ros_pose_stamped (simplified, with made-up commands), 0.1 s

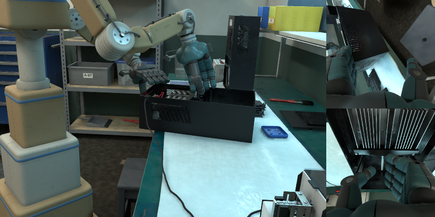R 502 -462 941, 20 -25 -95, 82 57 2, 28, tips 0 -28 180, 43 26 184, 14 26 184, -14 26 184, -43 26 184. L 503 -153 847, -12 -81 -57, 10 56 -82, 156, tips 0 97 180, 43 -94 184, 14 -94 184, -14 -94 184, -43 -94 184. Camera -424 -1274 1225, 63 71 -30, 75 -66 2
right_pose: {position: {x: 0.5016, y: -0.4616, z: 0.9410}, orientation: {x: 0.460, y: 0.873, z: -0.067, w: 0.149}}
right_gripper: {position: 0.0283}
right_thumb: {thumb_x: 0.0000, thumb_y: -0.0281, thumb_z: 0.1804}
right_index: {index_x: 0.0427, index_y: 0.0259, index_z: 0.1835}
right_middle: {middle_x: 0.0142, middle_y: 0.0259, middle_z: 0.1836}
right_ring: {ring_x: -0.0142, ring_y: 0.0259, ring_z: 0.1835}
right_little: {little_x: -0.0427, little_y: 0.0259, little_z: 0.1836}
left_pose: {position: {x: 0.5035, y: -0.1533, z: 0.8470}, orientation: {x: -0.073, y: -0.884, z: 0.461, w: 0.031}}
left_gripper: {position: 0.1564}
left_thumb: {thumb_x: 0.0000, thumb_y: 0.0966, thumb_z: 0.1802}
left_index: {index_x: 0.0427, index_y: -0.0935, index_z: 0.1835}
left_middle: {middle_x: 0.0142, middle_y: -0.0935, middle_z: 0.1835}
left_ring: {ring_x: -0.0142, ring_y: -0.0935, ring_z: 0.1835}
left_little: {little_x: -0.0427, little_y: -0.0935, little_z: 0.1835}

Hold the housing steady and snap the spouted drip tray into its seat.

right_pose: {position: {x: 0.5205, y: -0.4446, z: 0.9532}, orientation: {x: 0.459, y: 0.873, z: -0.068, w: 0.149}}
right_gripper: {position: 0.0344}
right_thumb: {thumb_x: 0.0000, thumb_y: -0.0312, thumb_z: 0.1803}
right_index: {index_x: 0.0427, index_y: 0.0295, index_z: 0.1835}
right_middle: {middle_x: 0.0142, middle_y: 0.0276, middle_z: 0.1835}
right_ring: {ring_x: -0.0142, ring_y: 0.0276, ring_z: 0.1835}
right_little: {little_x: -0.0427, little_y: 0.0276, little_z: 0.1835}
left_pose: {position: {x: 0.5028, y: -0.1529, z: 0.8442}, orientation: {x: -0.072, y: -0.887, z: 0.455, w: 0.032}}
left_index: {index_x: 0.0427, index_y: -0.0927, index_z: 0.1840}
left_middle: {middle_x: 0.0142, middle_y: -0.0901, middle_z: 0.1854}
left_ring: {ring_x: -0.0142, ring_y: -0.0861, ring_z: 0.1866}
left_little: {little_x: -0.0427, little_y: -0.0934, little_z: 0.1834}
